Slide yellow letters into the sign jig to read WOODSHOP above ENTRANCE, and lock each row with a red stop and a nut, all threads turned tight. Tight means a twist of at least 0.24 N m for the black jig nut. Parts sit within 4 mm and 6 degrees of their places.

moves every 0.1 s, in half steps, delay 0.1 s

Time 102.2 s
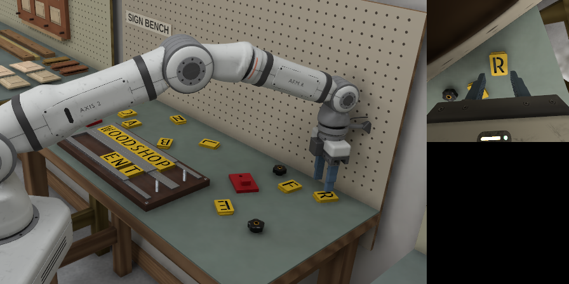C526 R575659515499600500525500403048e489576486

R504508501
R502502499500500500500
hold
hold
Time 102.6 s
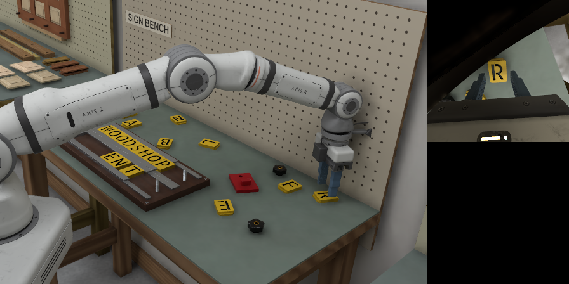C526 R577661515500600500525500403048e491582486

hold
R501504502
R501510502
R501520502
R500524500500500500493
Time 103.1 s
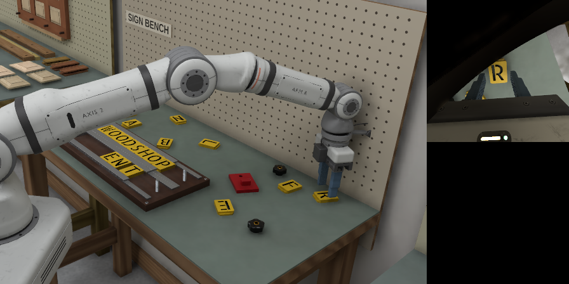C526 R577662515500600500525500403048e491583486

R500522500
R500514500500500500483
R500508500
hold
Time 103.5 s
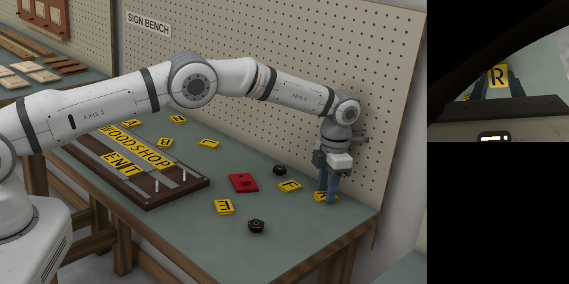C526 R577666515500600500525500403038e492584487

hold
R498504499500500500492
R487496499500498500500
R471484500500496500500
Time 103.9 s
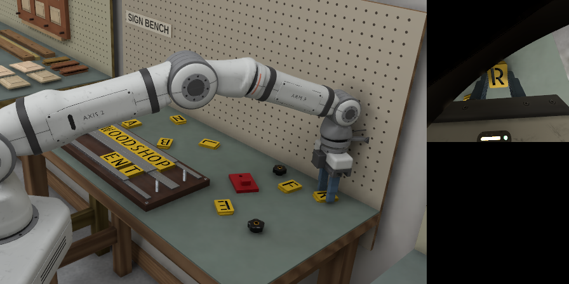C526 R577666515500600500525500403037e492584487

R436454502500492500500
R402428501499488502500
R377424500499484504500
R369442500499484504500
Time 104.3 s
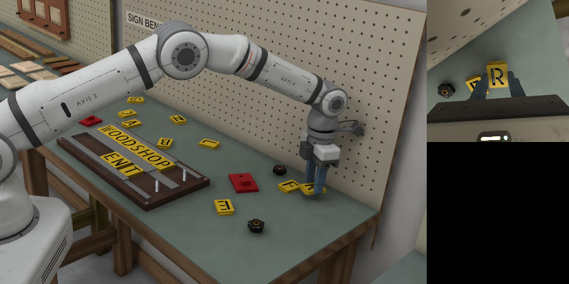C526 R565658515500600500530500404037e484566486

R367468501497484505500
R367486501497484505500
R368498503497482505500
R368500503499482504500
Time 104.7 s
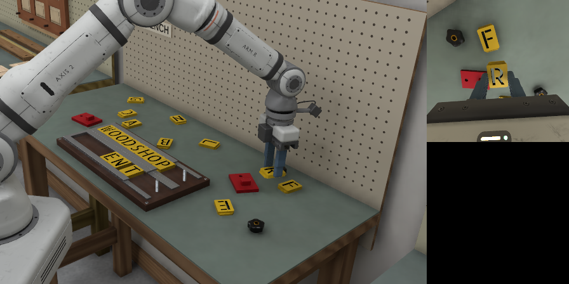C526 R539650515498600499540500408037e467544485

R367500501499484504500
R367500501497484505500
R369500500497484505500
R368500503497484505500
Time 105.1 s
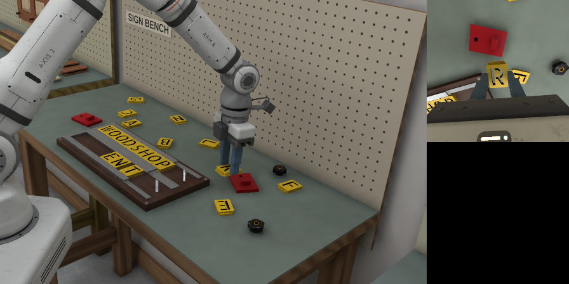C526 R513650516496600497551500414037e453531484

R368500503497484505500
R370500502497482505500
R371506502499482504500
R375516501499484504500
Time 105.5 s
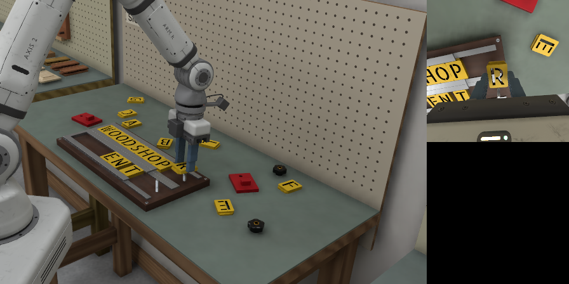C526 R486650516494600495560499420037e438523483

R401530502499488502500
R434540502499492502500
R467538501
R487526499
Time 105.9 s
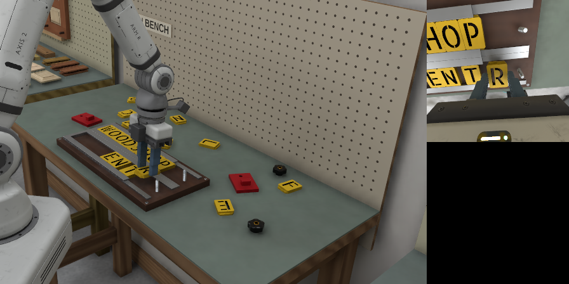C526 R466656516493600493567500426037e431521484

R498510501
hold
hold
hold
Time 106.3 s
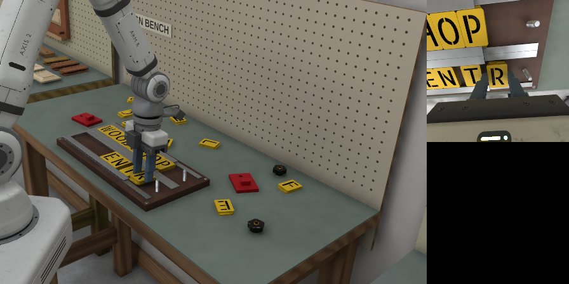C526 R464659516492599493568500426037e432522486

R501502498
R503504497
R504506501
R505504503501498498500
R503502503505498494500
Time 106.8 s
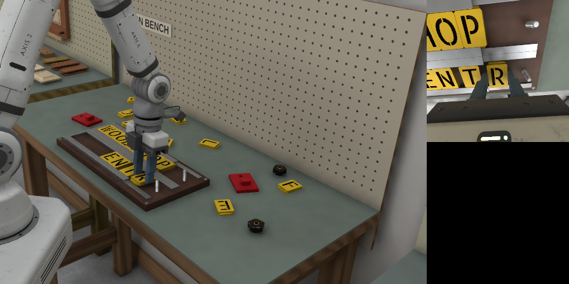C526 R465660516492599493568500426037e433522486

R501502502510500491500
R501504502511500488500
R500504500509500489510
R500502500504500493506
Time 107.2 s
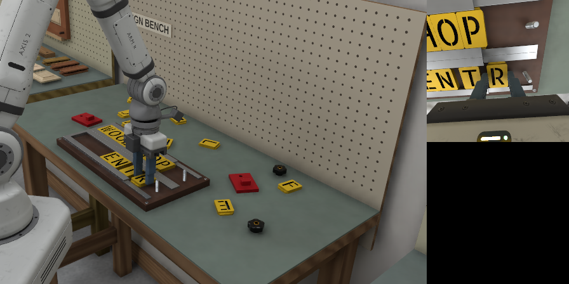C526 R465661516497600498568500427037e432521485

hold
R500500500500500500500
hold
hold
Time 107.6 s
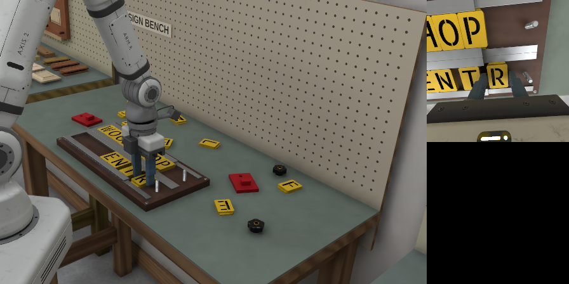C526 R465661516501600500568500427043e431521485

hold
R489500512
R476500526
R464500540
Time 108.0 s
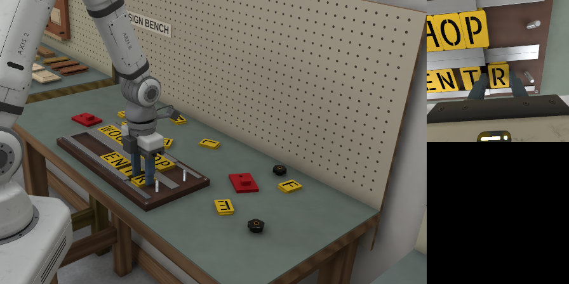C526 R464661517500600500568500427043e431521485

R460500543
R465500537
R475498528
R486488517
